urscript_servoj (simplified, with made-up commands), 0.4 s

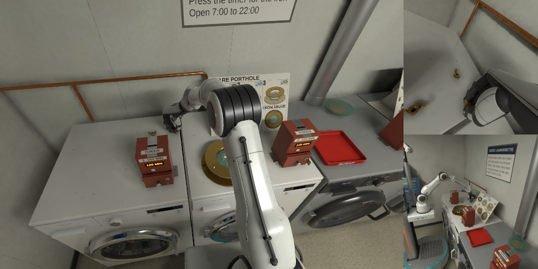R joints -10 44 81 34 35 -76, 763 224 871, 0 0 -100, 71 70 0, 9, tips 21 49 176, 34 79 178, 9 81 178, -15 61 80, -31 59 72. Torso joints 519. Base. Head -6 46. Camera 23 149 1587, 69 -7 -72, -10 -99 0
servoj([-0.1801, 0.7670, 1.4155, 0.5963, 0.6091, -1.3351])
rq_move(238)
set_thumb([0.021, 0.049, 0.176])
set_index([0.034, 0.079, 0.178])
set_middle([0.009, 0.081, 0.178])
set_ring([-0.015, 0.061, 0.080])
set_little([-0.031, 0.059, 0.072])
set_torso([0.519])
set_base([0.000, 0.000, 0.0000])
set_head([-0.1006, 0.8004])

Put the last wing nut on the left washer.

servoj([-0.1777, 0.7671, 1.4153, 0.5957, 0.6114, -1.3370])
rq_move(230)
set_thumb([0.021, 0.047, 0.176])
set_index([0.034, 0.082, 0.178])
set_middle([0.009, 0.083, 0.178])
set_ring([-0.015, 0.061, 0.079])
set_little([-0.030, 0.059, 0.073])
set_base([0.000, 0.000, -0.0001])
